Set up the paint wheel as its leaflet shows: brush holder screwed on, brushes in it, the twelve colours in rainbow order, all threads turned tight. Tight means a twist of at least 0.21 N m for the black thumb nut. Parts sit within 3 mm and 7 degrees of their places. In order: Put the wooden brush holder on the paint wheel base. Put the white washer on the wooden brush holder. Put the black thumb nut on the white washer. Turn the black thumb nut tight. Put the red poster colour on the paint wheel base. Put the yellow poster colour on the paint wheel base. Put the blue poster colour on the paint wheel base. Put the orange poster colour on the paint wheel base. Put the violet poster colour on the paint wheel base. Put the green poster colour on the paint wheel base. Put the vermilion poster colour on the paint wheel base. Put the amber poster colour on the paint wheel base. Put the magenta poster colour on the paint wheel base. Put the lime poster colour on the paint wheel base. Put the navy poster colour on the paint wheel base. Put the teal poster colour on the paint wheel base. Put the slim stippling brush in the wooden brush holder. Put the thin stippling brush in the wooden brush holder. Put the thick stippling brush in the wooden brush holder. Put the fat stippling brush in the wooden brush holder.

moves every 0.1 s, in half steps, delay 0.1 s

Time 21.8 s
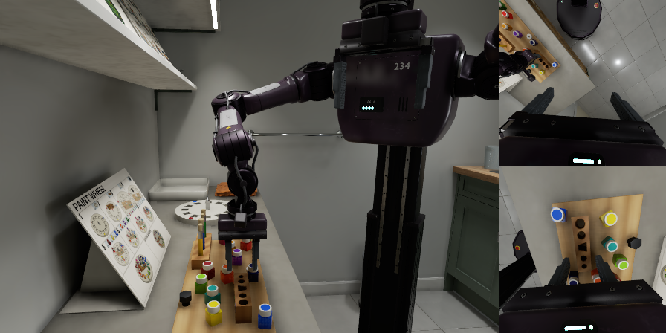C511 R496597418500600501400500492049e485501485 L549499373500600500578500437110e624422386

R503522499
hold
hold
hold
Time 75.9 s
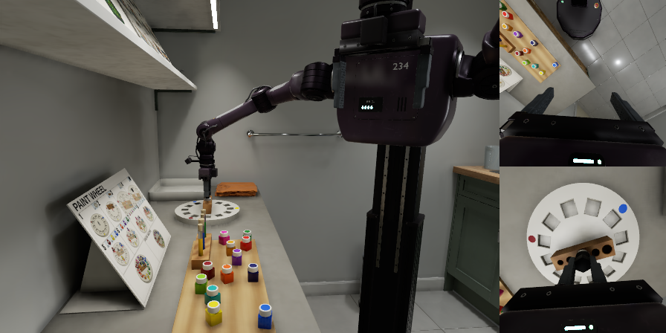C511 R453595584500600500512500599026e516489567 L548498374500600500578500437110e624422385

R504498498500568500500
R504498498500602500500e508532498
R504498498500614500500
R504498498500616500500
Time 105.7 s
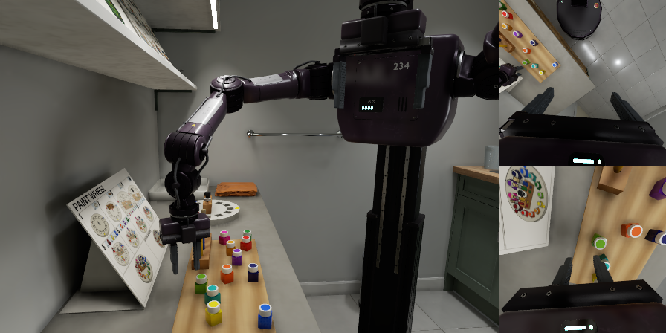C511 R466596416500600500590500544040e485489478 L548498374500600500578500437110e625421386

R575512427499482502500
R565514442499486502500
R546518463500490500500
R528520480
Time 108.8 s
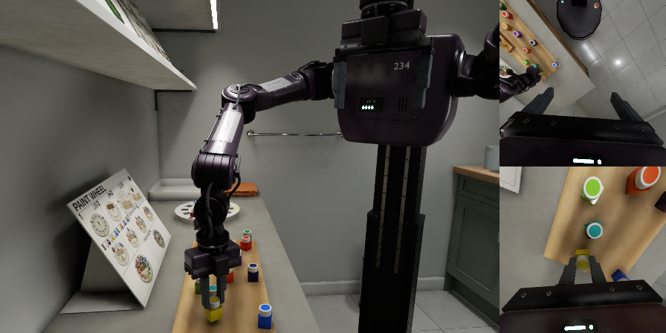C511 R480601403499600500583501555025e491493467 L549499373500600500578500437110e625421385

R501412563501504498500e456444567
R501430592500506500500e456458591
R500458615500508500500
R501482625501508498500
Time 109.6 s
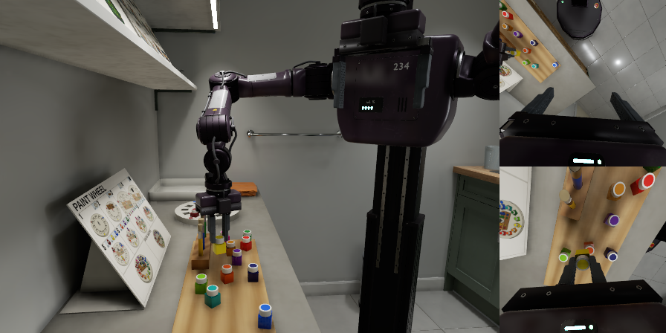C511 R479586450500600500589500545025e480482516 L548499374500600500578500437110e624422386

R502502624500508500500
R501502625502510501500
R501502625502510501500
R502502624500510500500
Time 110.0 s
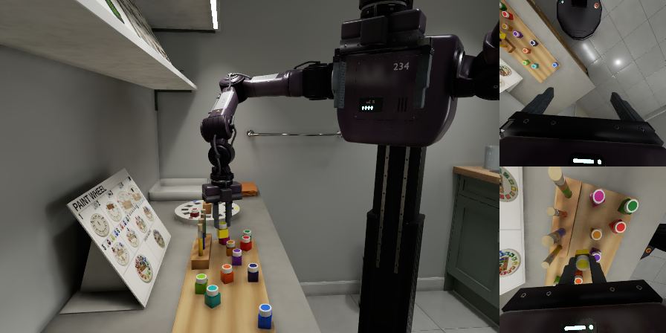C511 R479587477500600500592500539025e489480541 L548498374500600500578500437110e624422386

R502504624500510500500
R502504624500510500500
R500502623500508500500e576490577 Le491502499
R500502623500508500500e580492567
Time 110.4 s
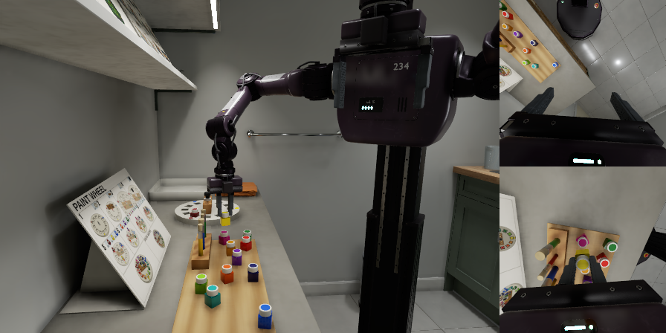C511 R479588505500600500595500532025e506477561 L549498374500600500578500437110e624422385

R502502624500510500500e576488555
R501502625502510501500e569486544
R499502624502510501500
R500502623500510500500
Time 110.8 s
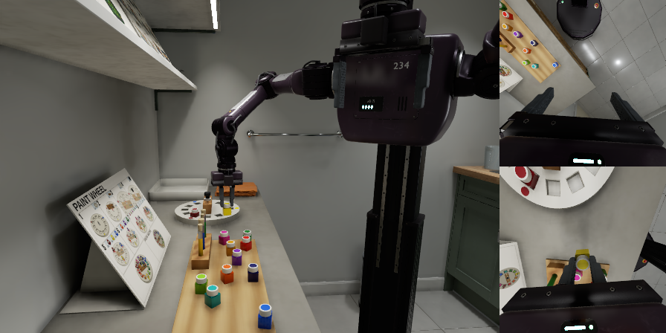C511 R478589533500600500597500525025e523474572 L549498374500600500578500437110e624422385

R499502624500510500500
R499502624502510501500e539490514
R501502625502510501500e534494510
R502504624500510500500e520496506
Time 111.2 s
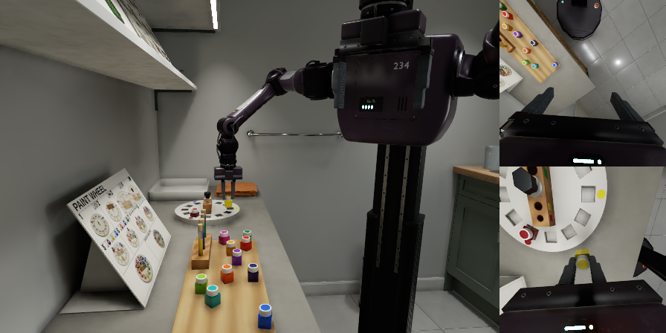C511 R478590561500600500599500517025e532471575 L548499374500600500578500437110e624422385

R501510621500508500500e502502501
R501522604502508501500e489512498
R501536582502506501500
R500540550
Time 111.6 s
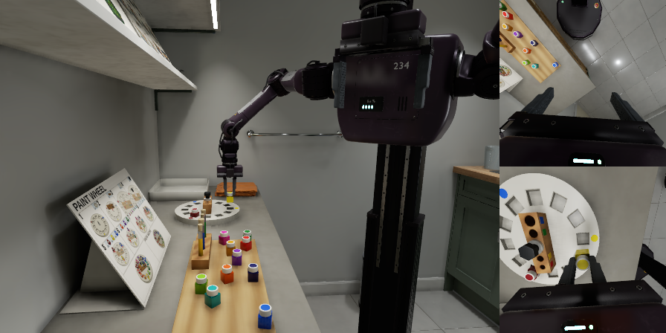C511 R478595584500600500599500511025e531473575 L549499374500600500578500437110e624422385

R501536524
R502520508
R503504502
hold
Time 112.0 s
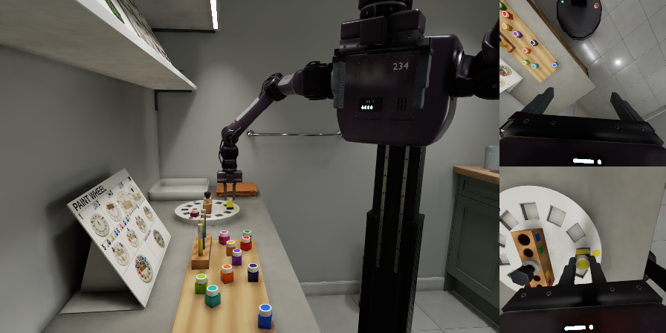C511 R477600587500600500599500511025e529476574 L548499374500600500578500437110e624422385

hold
hold
hold
R502500497
hold
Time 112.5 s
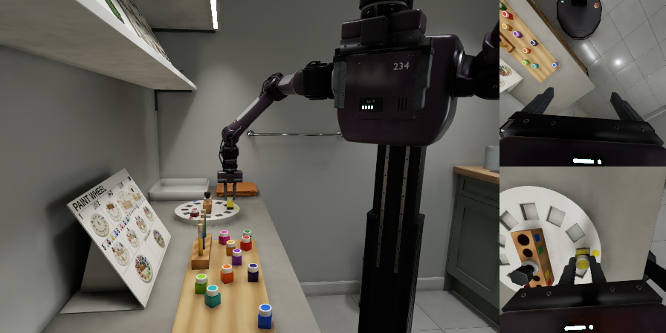C511 R478600587500600500599500511025e529476574 L548498374500600500578500437110e624422385

hold
R503498499
hold
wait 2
R504502501497502501500
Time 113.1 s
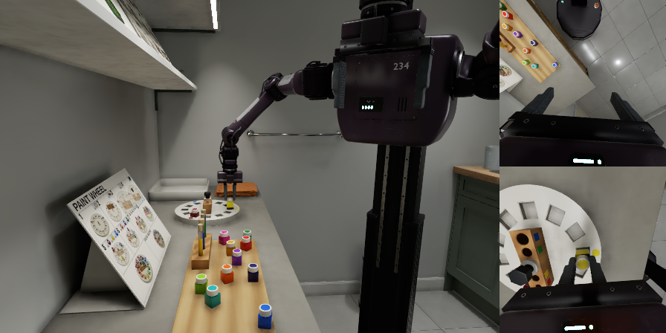C511 R478601587500600500599500511025e529476574 L549499374500600500578500437110e624422385

R504506501
R504508501
R503508502
R502508501
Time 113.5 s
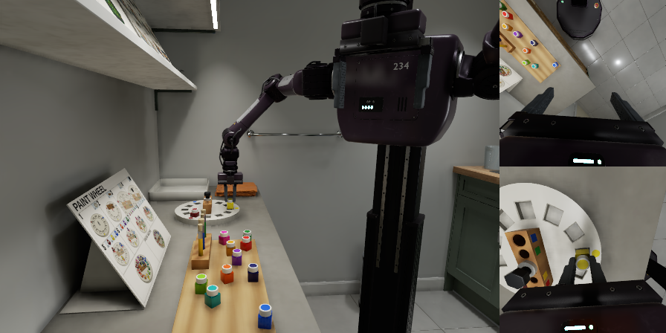C511 R478603587500600499599500510025e528478574 L549499374500600500578500437110e624422385

R503508499
R503508499
R502508501
R503508499
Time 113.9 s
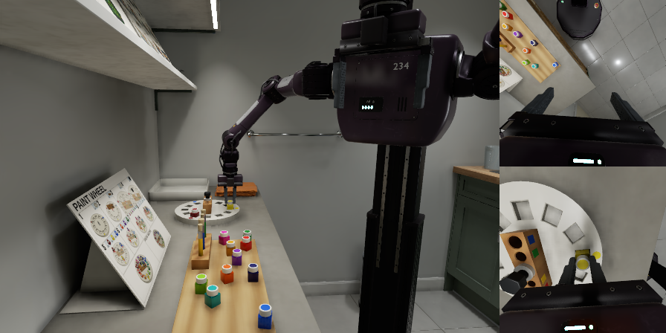C511 R478605587500600499599500510025e527479574 L548499374500600500578500437110e624422385

R503504499
R503498499
hold
hold
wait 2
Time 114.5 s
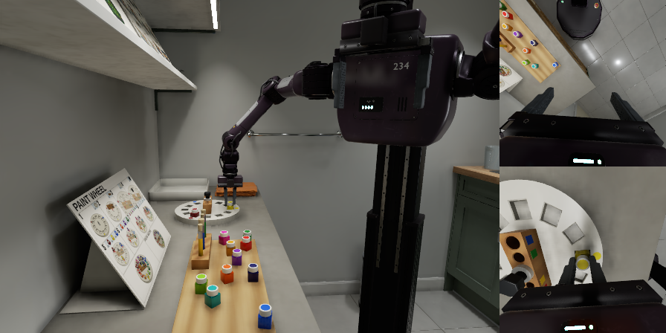C511 R478606587500600499599500510025e527480574 L549499374500600500578500437110e624422385

hold
R502498501500500500515
hold
R503498499
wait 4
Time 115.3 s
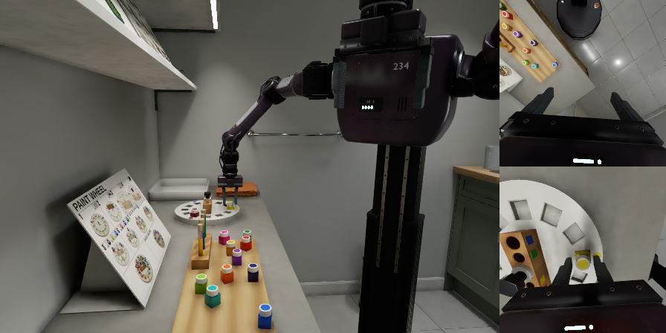C511 R478606587500600499599500510040e527480574 L548499374500600500578500437110e624422385

R504482498
R504456493502500501500
R509450461
R518462418500502500500
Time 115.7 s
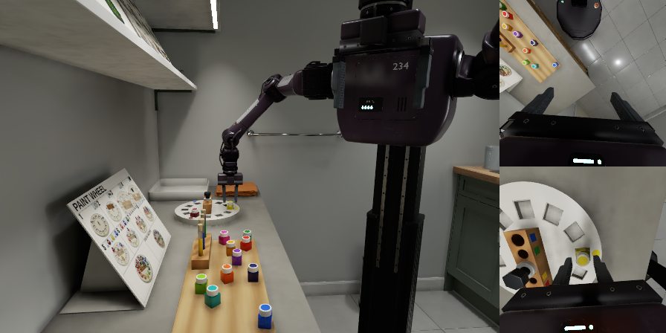C511 R478600585500600500599500510040e530474575 L548499374500600500578500437110e624422385

R521478389500504500500
R522492380500504500500e508504503
R522500380498504499500e496514499
R520500379498506499500e480516494
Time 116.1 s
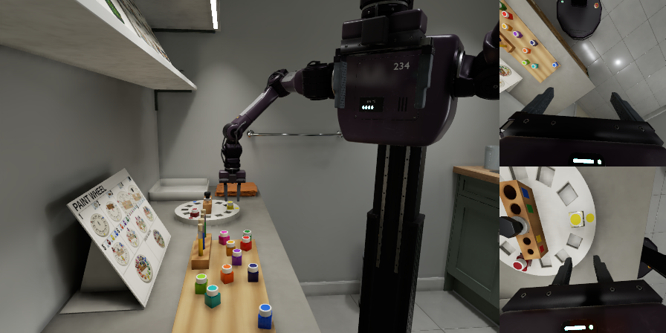C511 R482596561500600500600500508040e533474576 L549499373500600500578500437110e624422385

R522500380e468518491
R524500381500504500500e463522487
R524500381500504500500e448522477
R522500380500504500500e426512467
